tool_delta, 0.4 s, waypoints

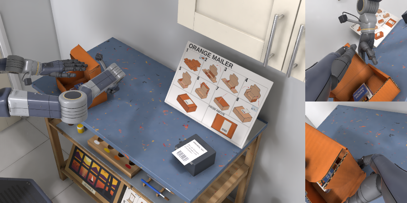R -242 1181 1361, -67 73 9, 50 36 79, 92, tips 15 -6 125, 24 101 125, 6 100 126, -10 40 66, -21 39 60. L -365 1127 1349, 46 88 13, -85 48 -23, 29, tips 56 -104 74, 27 -143 97, 4 -152 103, -18 -142 100, -39 -123 85. Base. Camera 2039, 0 68 74, 100 0 0

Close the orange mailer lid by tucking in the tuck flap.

R500500500500500500499t500500500i500499500m500500500r500501500l500500500 L508526497495500500499t500500500i500499499m501498497r500499500l499500500 B500500500
